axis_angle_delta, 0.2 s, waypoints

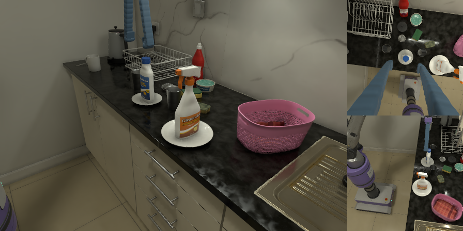R 745 201 1152, 2 1 -100, 1 -100 -1, 125. Camera 231 -682 1359, 55 68 -49, 78 -62 2

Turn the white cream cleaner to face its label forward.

position: -2.7 -0.1 1.2; rotation: -0.25 0.94 0.23 0.6
